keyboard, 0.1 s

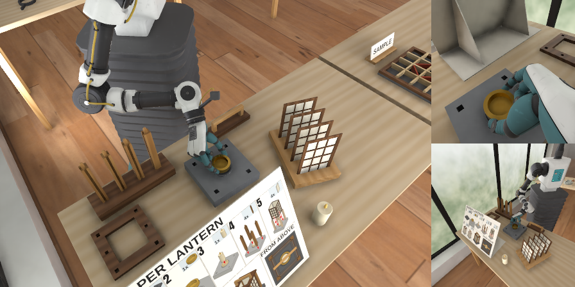R -13 764 523, 59 77 -24, -37 0 -93, 34, tips 15 13 124, 15 79 125, 6 45 63, -10 43 56, -22 42 51. Base. Camera 833, -3 79 61, 100 3 0

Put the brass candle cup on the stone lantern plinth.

> f2 x16
